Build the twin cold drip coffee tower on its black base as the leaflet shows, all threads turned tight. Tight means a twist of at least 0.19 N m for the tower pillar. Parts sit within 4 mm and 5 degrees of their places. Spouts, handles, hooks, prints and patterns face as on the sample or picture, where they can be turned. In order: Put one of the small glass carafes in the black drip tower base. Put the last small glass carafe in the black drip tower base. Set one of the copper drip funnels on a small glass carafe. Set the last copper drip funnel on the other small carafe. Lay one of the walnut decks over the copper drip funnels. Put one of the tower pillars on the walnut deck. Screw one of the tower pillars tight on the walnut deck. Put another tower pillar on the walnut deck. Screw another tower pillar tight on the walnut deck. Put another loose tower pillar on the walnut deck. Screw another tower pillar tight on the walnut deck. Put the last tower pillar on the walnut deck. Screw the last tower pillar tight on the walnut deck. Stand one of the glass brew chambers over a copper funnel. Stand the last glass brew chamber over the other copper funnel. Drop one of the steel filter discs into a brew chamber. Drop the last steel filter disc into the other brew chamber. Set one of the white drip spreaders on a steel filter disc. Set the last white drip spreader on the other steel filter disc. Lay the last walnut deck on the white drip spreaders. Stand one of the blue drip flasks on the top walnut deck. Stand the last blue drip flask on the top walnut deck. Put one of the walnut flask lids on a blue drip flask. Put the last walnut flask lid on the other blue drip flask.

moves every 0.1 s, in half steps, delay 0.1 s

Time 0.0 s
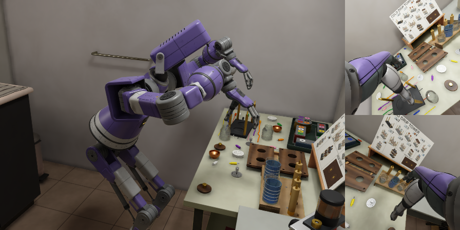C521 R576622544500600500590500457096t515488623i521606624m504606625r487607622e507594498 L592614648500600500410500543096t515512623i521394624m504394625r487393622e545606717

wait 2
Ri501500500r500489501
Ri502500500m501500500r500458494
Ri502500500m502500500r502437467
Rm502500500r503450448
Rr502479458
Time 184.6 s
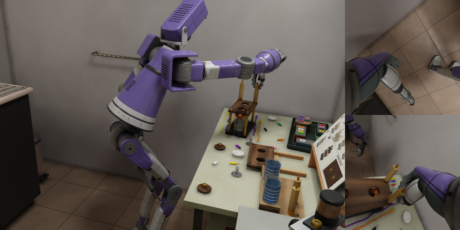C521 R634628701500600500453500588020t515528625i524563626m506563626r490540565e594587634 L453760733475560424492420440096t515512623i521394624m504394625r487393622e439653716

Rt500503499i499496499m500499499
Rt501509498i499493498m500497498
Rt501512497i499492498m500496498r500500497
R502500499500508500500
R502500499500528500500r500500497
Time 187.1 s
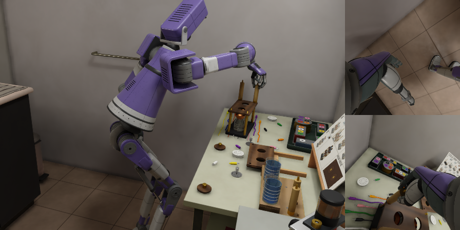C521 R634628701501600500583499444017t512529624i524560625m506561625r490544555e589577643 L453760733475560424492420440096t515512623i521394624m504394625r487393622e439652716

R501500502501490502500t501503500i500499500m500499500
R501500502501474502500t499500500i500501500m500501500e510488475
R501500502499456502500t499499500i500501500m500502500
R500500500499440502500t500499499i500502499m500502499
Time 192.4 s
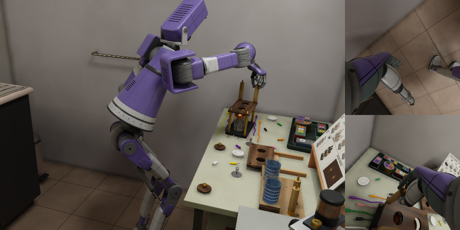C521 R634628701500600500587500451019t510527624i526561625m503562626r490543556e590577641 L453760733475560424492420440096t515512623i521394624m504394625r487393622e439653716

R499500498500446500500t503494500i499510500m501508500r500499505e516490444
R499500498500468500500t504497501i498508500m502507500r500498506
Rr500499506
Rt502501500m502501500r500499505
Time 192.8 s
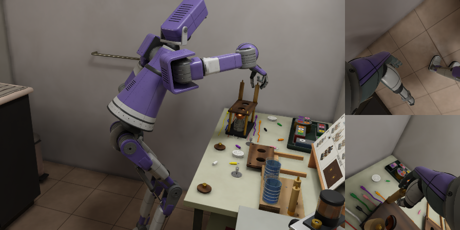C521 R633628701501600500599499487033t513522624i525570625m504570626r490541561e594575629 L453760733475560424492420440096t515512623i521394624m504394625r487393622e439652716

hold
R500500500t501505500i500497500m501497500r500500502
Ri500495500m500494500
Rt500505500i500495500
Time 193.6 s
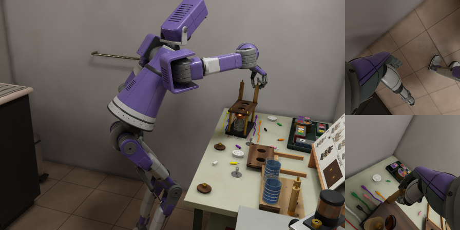C521 R633628701500600500599500488020t515528625i524564626m506563626r490540566e594575629 L453760733475560424492420440096t515512623i521394624m504394625r487393622e439653716

Rt501514496i499495498m500494497r500500499
Rt503526491i498490496m499490494r500500497
Rt504533487i497486495m499485493
Ri497486495r500500497
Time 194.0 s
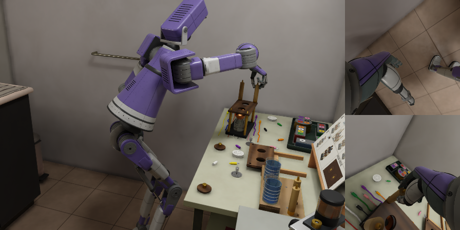C521 R633628700500600500599500488017t515530624i524562625m506561625r490540565e594575629 L453760733475560424492420440096t515512623i521394624m504394625r487393622e439653716

Rr500500497
R502500499500504500500i498485495
R502500499500522500500r500500497
R500500500500542500500
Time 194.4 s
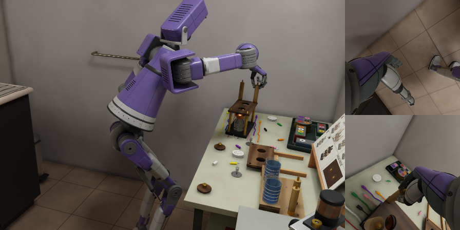C521 R633628701500600500599500487016t515530624i524562625m505561625r490540561e594575629 L453760733475560424492420440096t515512623i521394624m504394625r487393622e439653716

R501500502500564500500r500501497
R500500500500576500500
R500500500500572500500
R498500499500558500500t512530488i497488495m500484492r500501499
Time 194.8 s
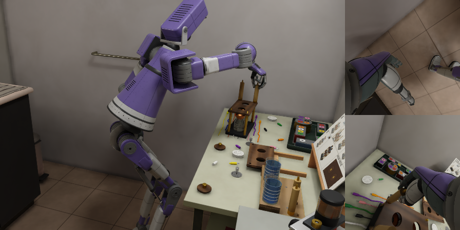C521 R633628701500600500586500449015t508531624i525560625m506562626r490541558e590577641 L453760733475560424492420440096t515512623i521394624m504394625r487393622e439653716

R497500497500534500500
Rt516530488r499501499
hold
Rt517530488i496487495r500501499
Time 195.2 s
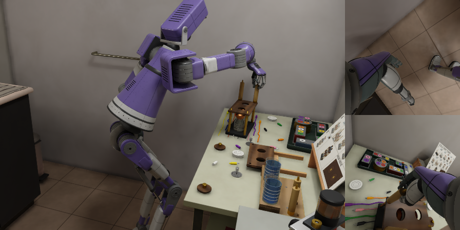C521 R633629700500600500570500428014t507532623i525560625m507561625r490542557e587579649 L453760733475560424492420440096t515512623i521394624m504394625r487393622e439653716

Rt513523492i497490496m498488494
Rt505508498i499496499m499496498
R501498502t500499500i501500500m500501500r500499501
Rt500499500i500501500
Rt500498500i500502500m501502500
Rt501498500i500502500m501502500
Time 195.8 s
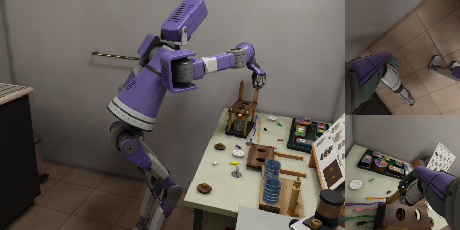C521 R633628701500600500570500428018t506530623i526562625m507563625r490542556e587579649 L453760733475560424492420440096t515512623i521394624m504394625r487393622e439653716

R500500500t502495500i500505500m500505500r500500501
Rt505490501i499511500m499511500r500499505
Rt506486501i499515500m499515500r500498506
Rt505486501i499514500m499514500r500498506
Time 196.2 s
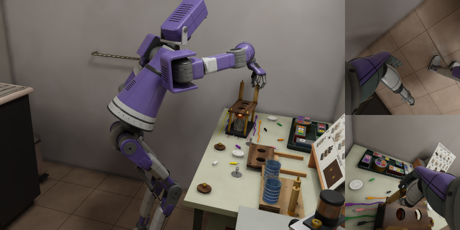C521 R633628701500600500570500428030t509524624i525568625m507569626r490542558e587579649 L453760733475560424492420440096t515512623i521394624m504394625r487393622e439653716

Rt503491500i499509500r500499504
Rt502496500r500500503
hold
hold
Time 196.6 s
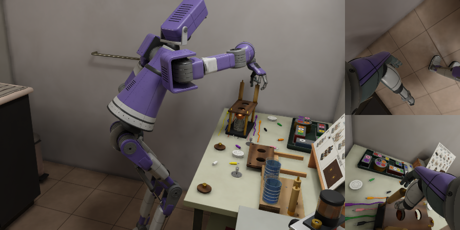C521 R633628701500600500570500428057t514511624i524582625m506583626r490540565e587579649 L453760733475560424492420440096t515512623i521394624m504394625r487393622e439653716

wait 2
R500496500
R500488500
R500476500e497482503
R500454500e493470504
R498436501500498500500e493466504
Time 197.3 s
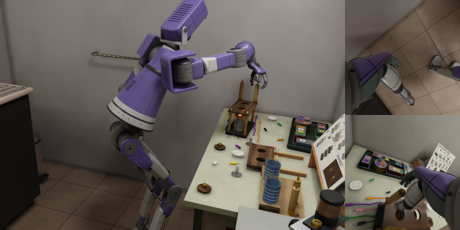C521 R633626701500600500570500428057t515511624i524583625m506583626r490540566e586578649 L453760733475560424492420440096t515512623i521394624m504394625r487393622e439653716

R491440505500486500500e497464490
R482458509500470500500
R478476510500462500500
R476488511500460500500
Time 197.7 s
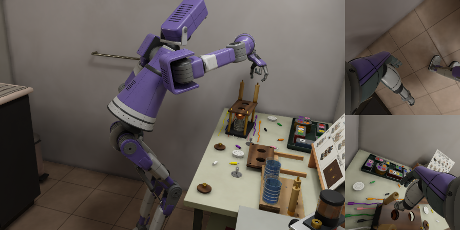C521 R632615702500600500576500436057t515511624i524583625m506583626r490540566e586571647 L453760733475559424492420440096t515512623i521394624m504394625r487393622e439653716

R476496511500460500500
R476500511500460500500
R476500511501460502500
R478500510501460502500
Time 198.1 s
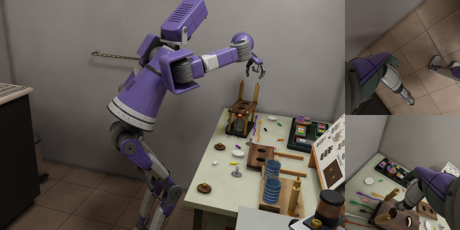C521 R626613704501600500592499460057t515511624i524583625m506583626r490540566e589569639 L453760733475560424492420440096t515512623i521394624m504394625r487393622e439653716

R478500510500458500500e509488471
R476500511500460500500e507488471
R476498511500460500500e508496475
R476500511501460502500e509504473
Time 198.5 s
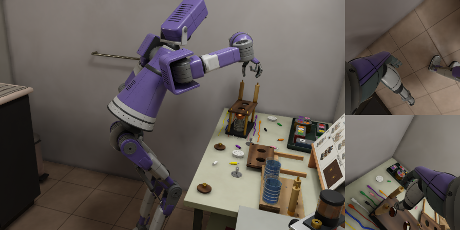C521 R622613706501600500599499489057t515511624i524583625m506583626r490540566e591567633 L453760733475560424492420440096t515512623i521394624m504394625r487393622e439652716

R476500511500460500500e508502475
R476498511500460500500
R478498512500460500500
R480500510501462502500
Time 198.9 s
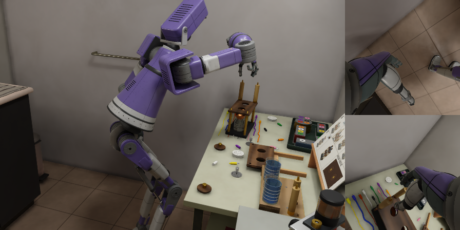C521 R617613708501600500598499517057t515511624i524583625m506583626r490540566e593567628 L453760733475560424492420440096t515512623i521394624m504394625r487393622e439653716

R484500509501470502500
R487500506500482500500
R493500504500490500500
R498500501
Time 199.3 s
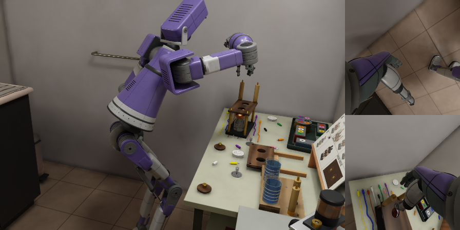C521 R613613710500600500593500538057t515511624i524583625m506583626r490540566e594569625 L453760733475560424492420440096t515512623i521394624m504394625r487393622e439653716

hold
hold
hold
R501516498t500506500i500495500m500495500
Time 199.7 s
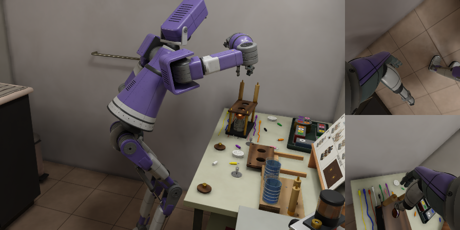C521 R613613710500600500592500540057t515511624i524583625m506583626r490540566e594569624 L453760733475560424492420440096t515512623i521394624m504394625r487393622e439653716

R503532497
R503542497t500505500i500495500m500495500e505516495
R502544499t500504500i500495500m500494500e505518495
R500544500t500504500i500495500m500494500e504518501
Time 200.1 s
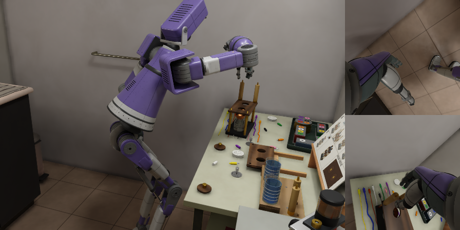C521 R613618710500600500592500540047t515516625i524578625m506578626r490540566e595571624 L453760733475560424492420440096t515512623i521394624m504394625r487393622e439653716

R498544501t500504500i500495500m500494500
R500532500t500504500i500495500m500494500
R500524500t500504500i500495500m500494500
R500512500t500505500i500495500m500494500
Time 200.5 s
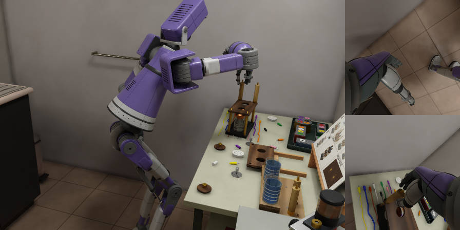C521 R613627710500600500592500540036t515521625i524572625m506571626r490540566e595575624 L453760733475560424492420440096t515512623i521394624m504394625r487393622e439653716

Rt500505500i500495500m500494500
Rt500505500i500495500m500494500
Rt500505500i500495500m500494500
Rt500505500i500495500m500494500
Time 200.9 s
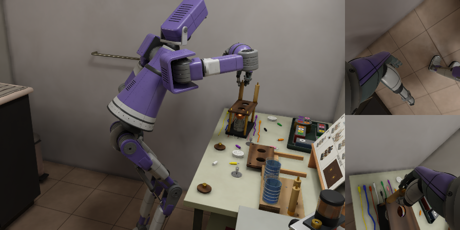C521 R613628710500600500592500540023t515526625i524565625m506563626r490540566e595576624 L453760733475560424492420440096t515512623i521394624m504394625r487393622e439653716

Rt500502500i500499500m500498499
Rt501513496i499494498m499494496r500500499
Rt502524491i498489496m499489494r500500497
R500500500t504531487i497485494m499485492
R500498500500502500500t504529488r500500497
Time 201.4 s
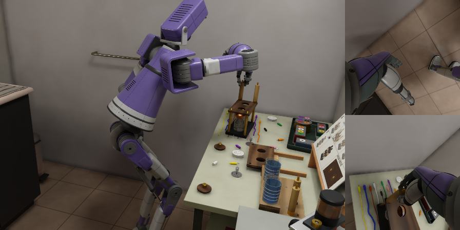C521 R613628710500600500592500540017t515530624i524563625m506560625r490540564e595576624 L453760733475560424492420440096t515512623i521394624m504394625r487393622e439653716

R500498500500520500500t504530488i498484494m500485493r500500497
R500498500500544500500
R501498502500576500500r500501497e482492563
R501500502500594500500
